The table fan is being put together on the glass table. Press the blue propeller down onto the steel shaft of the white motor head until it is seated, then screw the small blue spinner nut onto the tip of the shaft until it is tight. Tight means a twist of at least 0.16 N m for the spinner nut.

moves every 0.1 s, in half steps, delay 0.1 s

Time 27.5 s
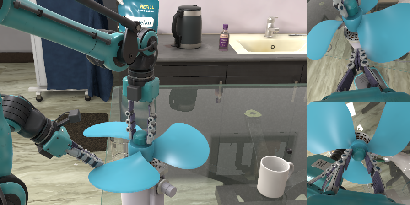C525 R490625458500600500590500456047e428522382 L461640445564571529542500409000e358522441

hold
R497496499500496500500
R497496499500474500500
R497496499500446500500
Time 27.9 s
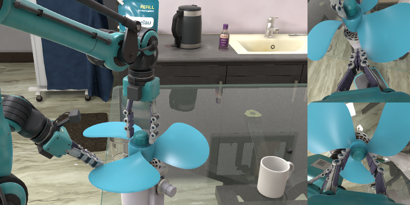C525 R490624458500600500590500457055e428522382 L461640445564571529542500409000e358522441

R499498498500414500500
R499498498500390500500
R499498498500376500500
R497496499500370500500
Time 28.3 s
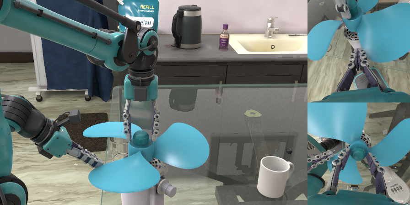C525 R490624458500600500600500507055e428522382 L461640445564571529542500409000e358522441

R497496499500368500500
R497496499500368500500
R499496498500368500500
R499498498500368500500
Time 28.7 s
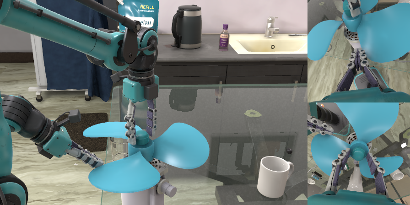C525 R490624458500600500565500576055e428522382 L461640445564571529542500409000e358522441

R499498498500368500500
R497498499500368500500
R497496499500368500500
R497496499500368500500
